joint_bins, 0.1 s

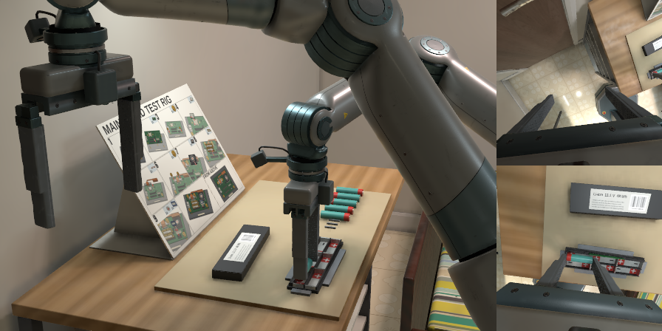R joints 118 14 -104 103 -64 78 -114, 524 14 45, 0 0 -100, 28 -96 0, 64. L joints 142 -9 114 71 38 97 126, 559 458 307, 0 0 -100, 0 -100 0, 128. Torso joints 454. Base. Camera -47 962 599, 56 -76 -32, -81 -59 -1

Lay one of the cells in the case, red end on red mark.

127 128 128 128 127 128 128 108 128 128 128 128 128 128 128 255 128 128 128 128
